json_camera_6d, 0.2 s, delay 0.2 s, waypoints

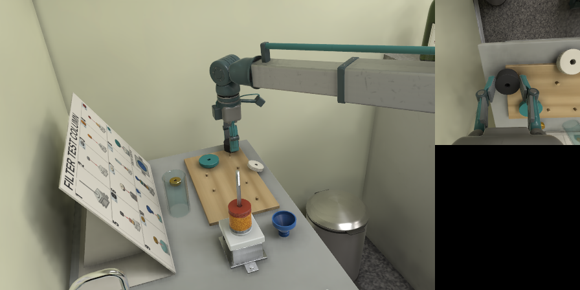R 42 -8 1116, 7 86 51, 27 48 -84, 45. Camera 600, -8 -86 -51
{"arm": {"position": [0.042, -0.008, 1.116], "rotation": [0.959, -0.202, 0.197, 0.272, 0.477, -0.836], "gripper": 0.045}}

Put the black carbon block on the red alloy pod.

{"arm": {"position": [0.041, -0.016, 1.106], "rotation": [0.957, -0.206, 0.204, 0.280, 0.475, -0.834], "gripper": 0.033}}
